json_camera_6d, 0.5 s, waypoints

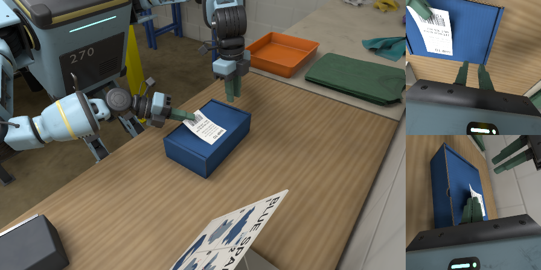R -38 -52 776, 94 18 30, 35 -47 -81, 0. L 91 -118 764, 12 77 62, 65 -53 54, 23. Base. Camera 595, -4 -74 -68
{"right": {"position": [-0.038, -0.052, 0.776], "rotation": [0.008, -0.862, 0.508, 0.349, -0.473, -0.809], "gripper": 0.000}, "left": {"position": [0.091, -0.118, 0.764], "rotation": [-0.747, -0.347, 0.567, 0.655, -0.532, 0.537], "gripper": 0.023}, "base": [0.000, 0.000, 0.000]}

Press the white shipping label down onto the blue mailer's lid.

{"right": {"position": [-0.040, -0.048, 0.782], "rotation": [0.009, -0.861, 0.508, 0.349, -0.474, -0.809], "gripper": 0.000}, "left": {"position": [0.092, -0.118, 0.764], "rotation": [-0.747, -0.347, 0.567, 0.654, -0.532, 0.537], "gripper": 0.023}, "base": [0.000, 0.000, 0.000]}
